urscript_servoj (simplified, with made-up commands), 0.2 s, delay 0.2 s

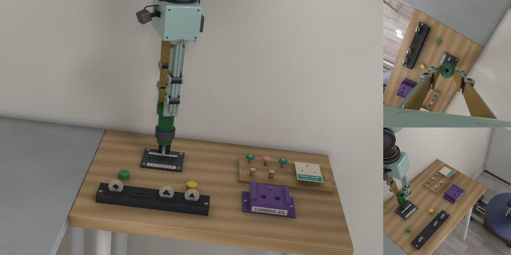R joints 33 44 93 0 42 127, 730 -459 163, 0 0 -100, 34 -94 0, 47. Torso joints 154. Camera 642 822 734, 2 -90 -44, -99 -7 10
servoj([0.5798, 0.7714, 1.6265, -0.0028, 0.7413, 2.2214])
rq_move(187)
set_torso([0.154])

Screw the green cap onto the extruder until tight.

servoj([0.5793, 0.7721, 1.6251, -0.0043, 0.7436, 2.8277])
rq_move(199)
